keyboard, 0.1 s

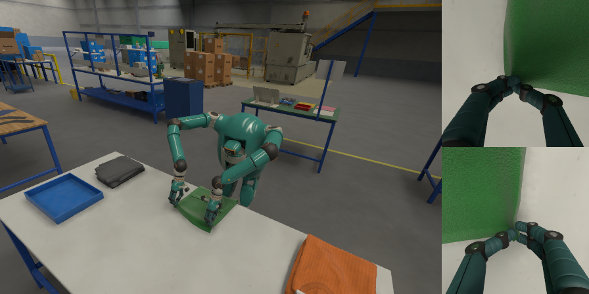R -226 866 964, -13 97 -20, -53 -24 -81, 0, tips 0 -6 142, 12 7 145, -12 8 145. L -13 865 820, -14 97 -20, 53 24 81, 0, tips 0 2 141, 12 0 142, -12 -10 147. Base. Camera 909, 2 45 89, 100 -5 0

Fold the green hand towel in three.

R> r1 w1 L> r1
